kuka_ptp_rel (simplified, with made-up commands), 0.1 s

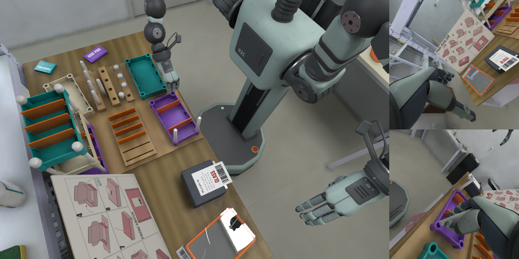R joints 136 44 37 127 19 -21 -89, 373 -108 889, -4 0 -100, 10 100 0, 4, tips 12 30 104, 18 49 105, 3 44 104, -11 42 102. L joints 160 -3 -86 109 -76 -30 -18, 341 446 1118, 0 0 -100, -100 0 0, 81, tips 13 10 103, 18 -89 104, 3 -89 105, -11 -90 102. Torso joints 650. Base. Camera 631 345 1576, -30 -33 -90, -84 54 8

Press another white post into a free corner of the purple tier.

R: PTP_REL {A1 -0.18, A2 0.19, A3 -0.31, A4 -0.03, A5 -0.04, A6 0.11, A7 -0.47}
R: GRIP(0.0)
